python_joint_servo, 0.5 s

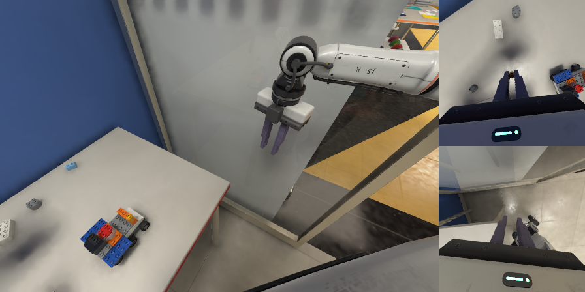R joints 97 54 -96 106 -86 89 -69, 449 -260 178, 0 1 -100, -87 -50 0, 28. L joints 83 96 -89 120 -97 81 -129, 344 462 135, 10 5 -99, 44 -90 0, 14. Torso joints 393. Base. Head -15 47. Camera 147 -21 561, 66 -18 -73, -26 -97 0
right.servo_j([1.698, 0.950, -1.671, 1.845, -1.495, 1.550, -1.200])
right.gripper.move(0.028)
left.servo_j([1.453, 1.676, -1.548, 2.091, -1.696, 1.414, -2.255])
left.gripper.move(0.014)
torso.move(0.393)
base.move(0.000, 0.000, 0.000)
head.move(-0.262, 0.821)

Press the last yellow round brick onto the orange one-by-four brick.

right.servo_j([1.699, 0.951, -1.672, 1.845, -1.494, 1.549, -1.201])
left.servo_j([1.536, 1.378, -1.622, 2.174, -1.691, 1.423, -2.474])
left.gripper.move(0.000)
head.move(-0.260, 0.821)
